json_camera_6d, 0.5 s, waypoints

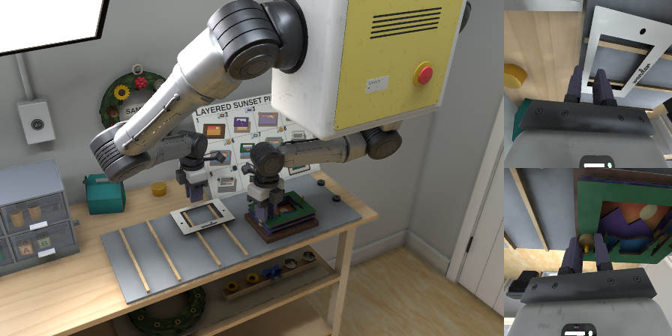R 38 127 1239, 0 87 50, 72 -35 60, 22. L -173 81 1331, -1 86 51, 48 45 -75, 21. Base. Camera 814, 1 -86 -51
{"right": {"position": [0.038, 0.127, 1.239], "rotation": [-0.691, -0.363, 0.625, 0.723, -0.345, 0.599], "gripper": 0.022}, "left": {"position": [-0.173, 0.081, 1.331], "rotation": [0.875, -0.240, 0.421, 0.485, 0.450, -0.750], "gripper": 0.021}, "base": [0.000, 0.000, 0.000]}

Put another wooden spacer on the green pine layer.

{"right": {"position": [0.038, 0.127, 1.239], "rotation": [-0.691, -0.363, 0.625, 0.723, -0.345, 0.599], "gripper": 0.036}, "left": {"position": [-0.173, 0.081, 1.331], "rotation": [0.875, -0.240, 0.421, 0.485, 0.449, -0.750], "gripper": 0.021}, "base": [0.000, 0.000, 0.000]}
